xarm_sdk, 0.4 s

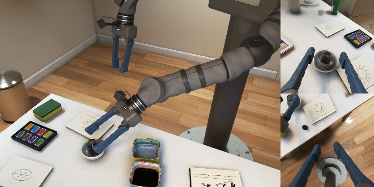R 632 -125 175, 27 10 -96, 4 -99 -10, 37. L 855 46 68, 84 -20 -50, -23 -97 0, 72. Camera 1085 577 671, -49 -63 -60, -78 62 -1
right.set_servo_cartesian([631.9, -124.8, 175.3, -174.2, -16.1, 0.8])
right.set_gripper_position(252)
left.set_servo_cartesian([855.3, 46.2, 68.1, -179.5, -60.0, -13.7])
left.set_gripper_position(495)

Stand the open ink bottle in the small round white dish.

right.set_servo_cartesian([631.8, -124.5, 175.3, -174.3, -16.0, 0.8])
left.set_servo_cartesian([777.6, 64.6, 125.3, -179.7, -60.2, -13.9])
left.set_gripper_position(619)
